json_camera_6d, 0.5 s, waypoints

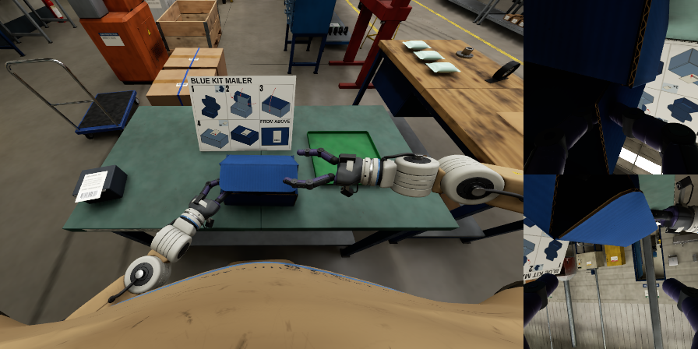R 89 -23 450, -89 -11 45, -40 66 -63, 98, tips 0 -57 146, 0 57 147. L -117 17 574, 42 -63 65, -90 -18 40, 0, tips 0 6 143, 0 -7 147. Base. Head -2 56. Camera 614, 0 -55 -83
{"right": {"position": [0.089, -0.023, 0.450], "rotation": [0.234, 0.741, 0.630, -0.402, 0.663, -0.631], "gripper": 0.098, "thumb": [0.000, -0.057, 0.146], "index": [0.000, 0.057, 0.147]}, "left": {"position": [-0.117, 0.017, 0.574], "rotation": [0.132, 0.754, 0.644, -0.898, -0.183, 0.399], "gripper": 0.000, "thumb": [0.000, 0.006, 0.143], "index": [0.000, -0.007, 0.147]}, "base": [0.000, 0.000, 0.000], "head": [-0.038, 0.984]}

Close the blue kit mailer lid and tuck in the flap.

{"right": {"position": [0.033, -0.037, 0.493], "rotation": [0.551, 0.720, 0.421, -0.394, 0.669, -0.630], "gripper": 0.098, "thumb": [0.000, -0.058, 0.146], "index": [0.000, 0.057, 0.146]}, "left": {"position": [-0.118, 0.018, 0.575], "rotation": [0.131, 0.758, 0.639, -0.897, -0.184, 0.403], "gripper": 0.000, "thumb": [0.000, -0.012, 0.135], "index": [0.000, 0.034, 0.113]}, "base": [0.000, 0.000, 0.000], "head": [-0.038, 0.984]}
